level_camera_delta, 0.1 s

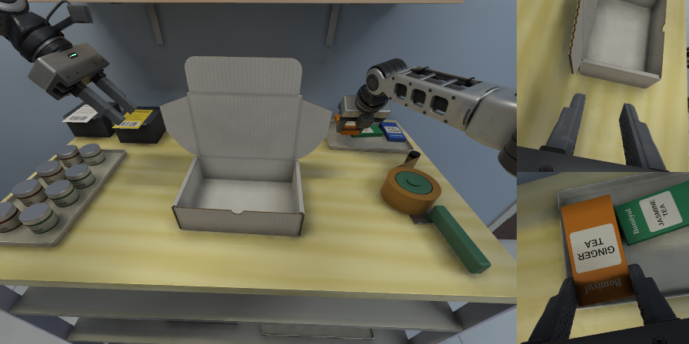R 267 345 588, 2 86 50, 100 0 -4, 51. L -260 204 408, 61 79 -6, -8 -1 -100, 36. Base. Head 0 41. Camera 410, 0 66 75, 100 0 0

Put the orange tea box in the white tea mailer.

R490463465499500501498 L500500500 B500500500
